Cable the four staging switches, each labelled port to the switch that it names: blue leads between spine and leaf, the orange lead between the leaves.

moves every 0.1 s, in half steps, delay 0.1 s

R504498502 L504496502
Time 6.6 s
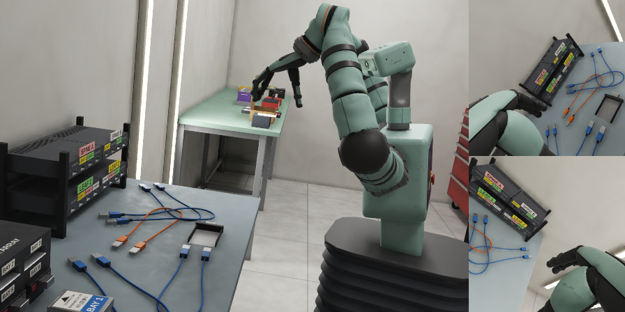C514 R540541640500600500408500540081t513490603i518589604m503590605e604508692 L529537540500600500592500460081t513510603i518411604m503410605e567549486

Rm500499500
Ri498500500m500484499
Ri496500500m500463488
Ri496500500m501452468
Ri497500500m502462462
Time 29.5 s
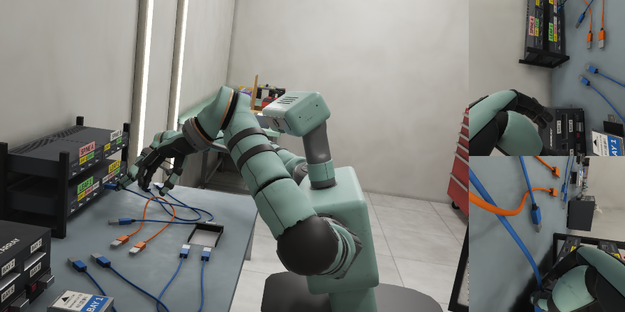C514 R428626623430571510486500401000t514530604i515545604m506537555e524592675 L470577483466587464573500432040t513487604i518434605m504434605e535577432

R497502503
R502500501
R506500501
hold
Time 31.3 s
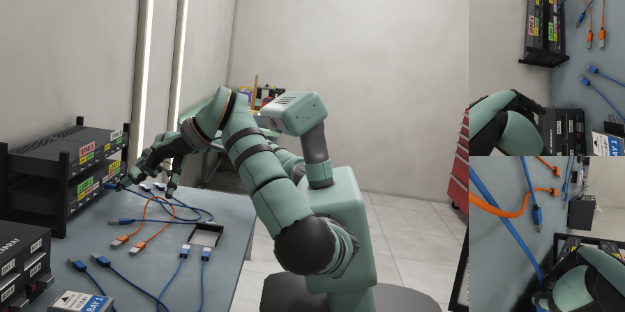C514 R428627623430571511485500401000t513531604i514545605m506537556e525592676 L470578484467587464573500432058t513510603i513414605m505463567e536577432

Rt500503499i500499500m500500501
Rt500501500
R503494499t500499500i500501500m500500499
R512478497m500500499
R527458494t500498500i500502500
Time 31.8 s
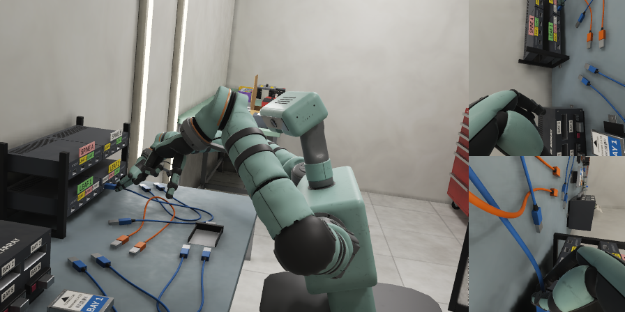C514 R428626623430571511485500401000t513530605i514545605m506537557e525592676 L470578484467587464573500432059t513510603i513414605m505463563e536577432

R538446477502490501500t500498500i500502500
R542446459500476500500t500494500i499507500m500500502e503480497
R536460442500470500500t500489500i499513500m500501503e491492492
R527478429500468500500t500485500i499517501e471504481
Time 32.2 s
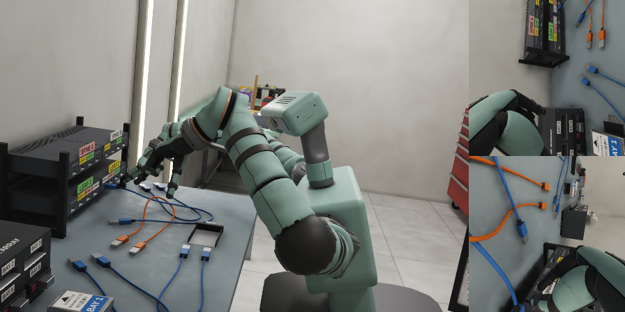C514 R434618620429570507491500400002t513528605i514547605m506537556e528587677 L470577483466587464573500432059t513510603i513414605m505463563e536577432

R519498421500466500500m500500502
R515510421500466500500i500508500m499500502
R513534436498468499500m499499503
R510552456498470499500i500502500m500499503
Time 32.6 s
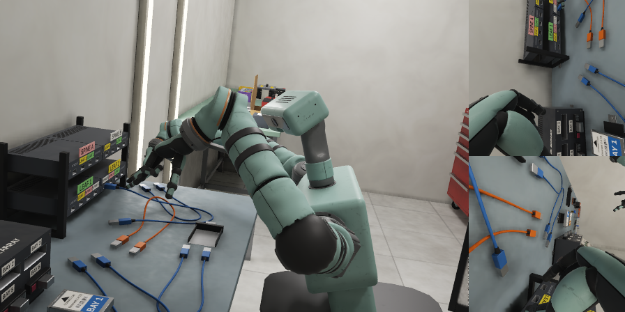C514 R440616601430571488518501402025t513513605i513564606m506537559e521589673 L469578483467587464573500432059t513510603i513414605m505463563e536577432

R508556477500478500500i500501500m500499502
R503548493499488502500
R503528499e494516498
hold
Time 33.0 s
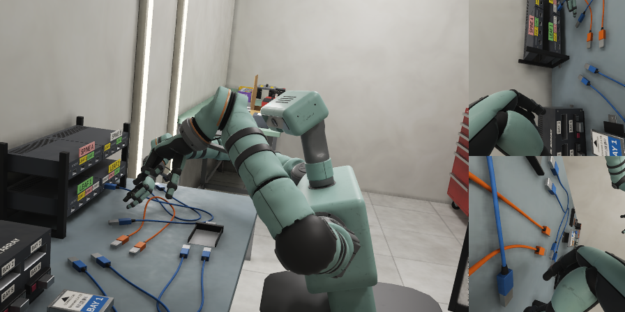C514 R441627594433570476535500406026t513512605i513566605m505536562e517599671 L469578483467587464573500432059t513510603i513414605m505463563e536577432

hold
hold
hold
hold
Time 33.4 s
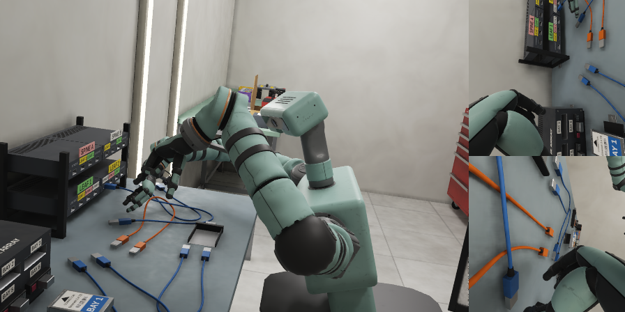C514 R441629594433570475535500406026t513512605i513566605m505536562e517598671 L470577483466587464573500432059t513510603i513414605m505463563e536577432

R502516501500506500500t500506500i500495500
R503534499501512498500
R503538499501510498500i500495500
R503536499500508500500t500505500i500495500
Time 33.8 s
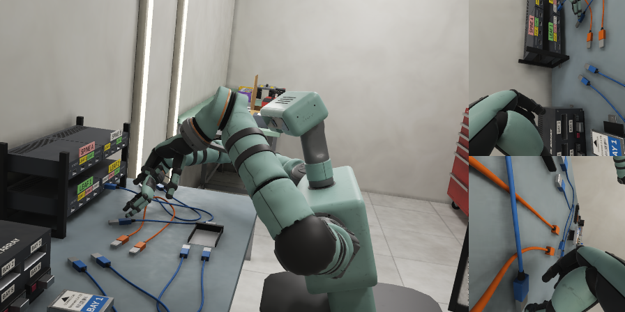C514 R441633594433571479531500405022t513515605i513563605m505536562e517599671 L470578483467587464573500432059t513510603i513414605m505463563e536577432

R502524501t500505500i500495500
R502512501t500505500i500495500
Rt500505500i500495500
Rt500505500i500495500
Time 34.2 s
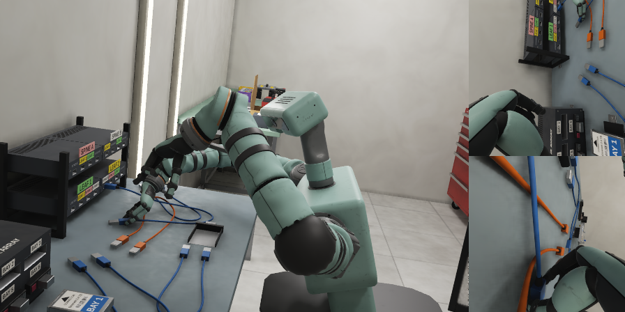C514 R441639594432571481527500404013t513521605i513557605m505536562e517602671 L470578483467587464573500432059t513510603i513413605m505463563e536577432

Rt500505500i500495500
Rt500505500i500495500
Rt500503499i500496499
Rt500509497i501491497m500500499
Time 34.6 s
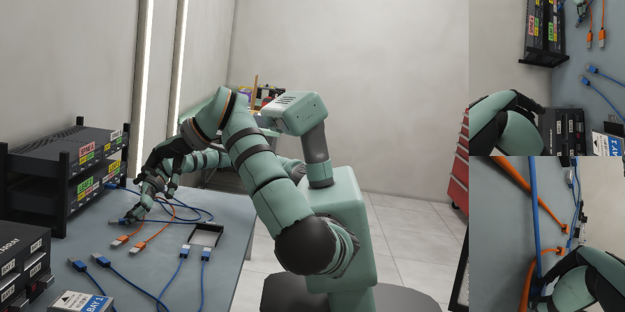C514 R441639594432571481527500404008t513525605i513554606m505536562e517602671 L470578483466587464573500432060t513510603i513413605m505463563e536577432

Rt501515494i502485494m500500497
Rt502517494i503484494
Rt502517494i503484494m500500497
Rm500500497
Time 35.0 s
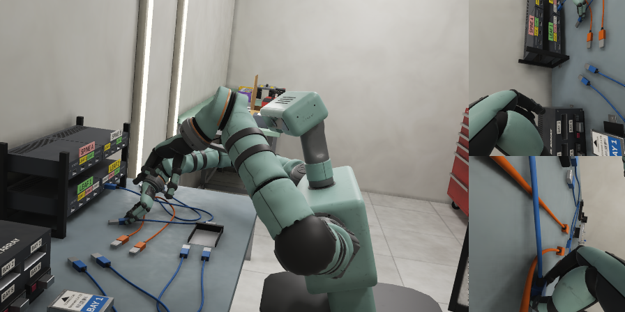C514 R440639594432571481527500404006t513526604i513552605m505537560e517602671 L470578483467587464573500432060t513510603i513413604m505463563e536577432

hold
Rm500500497
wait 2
Rm500500498
R504480502500502500500
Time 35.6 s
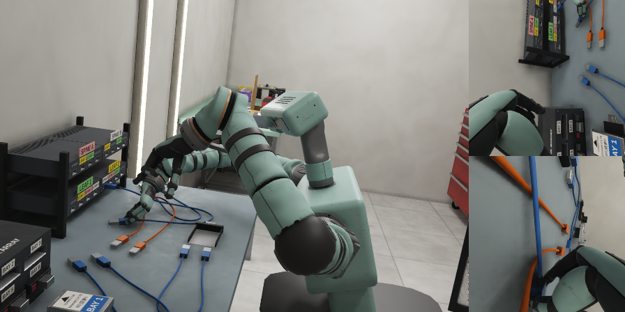C514 R441639594432571481527500404006t513526604i514552605m505537556e517602671 L470578483467587464573500432060t513510603i513412604m505463563e536577432

R504452502500506500500
R503422499500510500500t502516495m500501498e502452496
R503400497500516500500e503434493
R503388499500520500500e508432492
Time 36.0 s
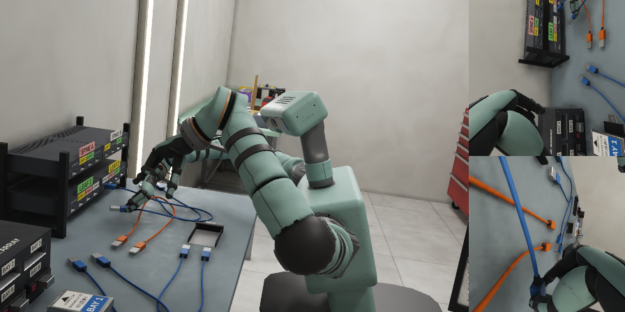C514 R441627594431571485521500402006t513526604i514552605m505537553e518595671 L470577484467587464573500432060t513510603i513412604m505463563e536577432

R504388502500520500500e510436491
R504394517499520502500
R507402540499522502500
R508426567500522500500
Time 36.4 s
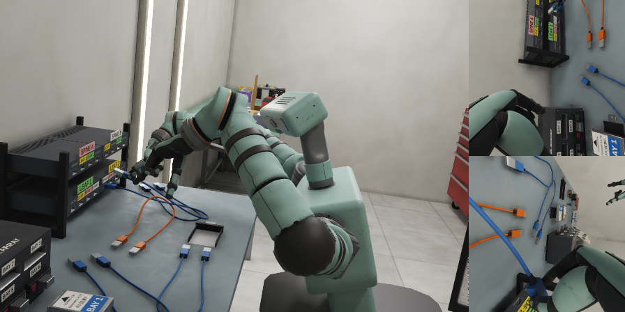C514 R441604597429571496506500400006t513526604i514552605m505538553e521581670 L470578483467587464573500432060t513510603i513412604m505463563e536577432

R509460589500520500500
R495488596500520500500
R474506589500520500500e518506514
R459514563500514500500
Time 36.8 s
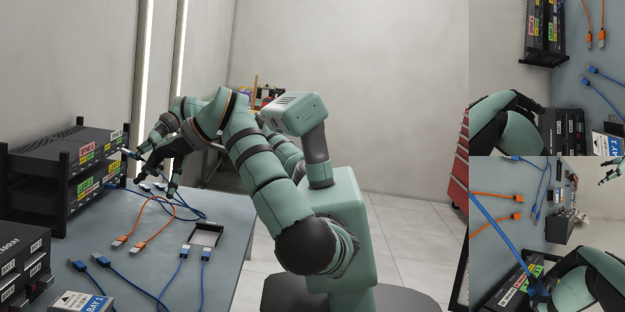C514 R440597616430571507490500401006t513526604i514552605m505538553e530578676 L470577484466587464573500432060t513510603i513412604m505463563e536577432

R458514532
R469510511
R487500501
R500496500499502502500
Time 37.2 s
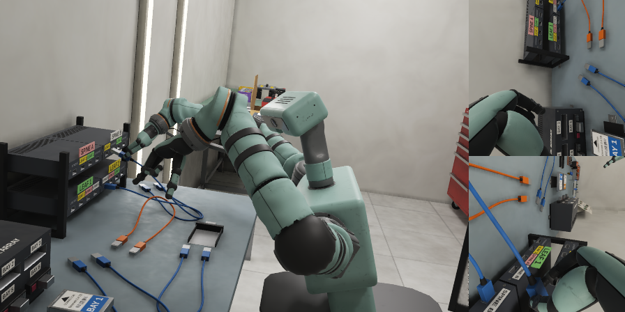C514 R432600623430571510486500401006t513526604i514552605m505538553e528580675 L469578483467587464573500432060t513510603i513412604m505463563e536577432

R504496500
hold
hold
hold
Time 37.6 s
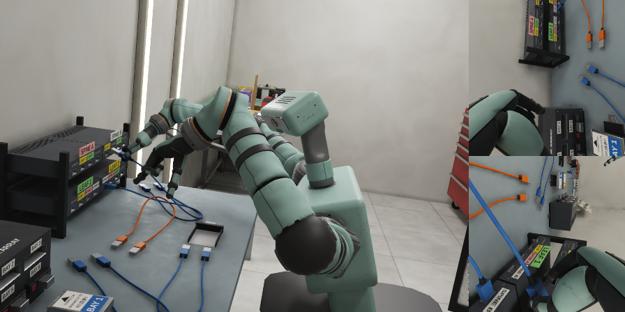C514 R432600623430571510485499401006t513526604i514552605m505538553e528580675 L470577483466587464573500432060t513510603i513412604m505463563e536577432

hold
hold
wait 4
R502496501500500496500
R502496501500500491500
